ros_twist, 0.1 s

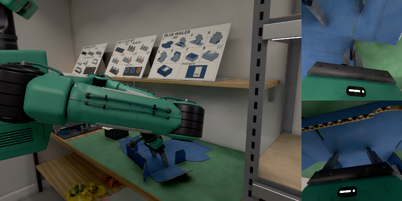R 593 -52 17, 36 -2 -93, 4 100 0, 89. L 679 93 49, -16 1 -99, 5 100 0, 12. Base. Camera 73 -781 473, 54 82 -19, 83 -55 -3

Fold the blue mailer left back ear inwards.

right_twist: {linear: {x: 0.000, y: 0.000, z: 0.000}, angular: {x: 0.00, y: 0.00, z: 0.00}}
right_gripper: {position: 0.090}
left_twist: {linear: {x: 0.000, y: -0.005, z: 0.006}, angular: {x: 0.00, y: 0.00, z: 0.00}}
left_gripper: {position: 0.009}
cmd_vel: {linear: {x: 0.000, y: 0.000}, angular: {z: 0.00}}
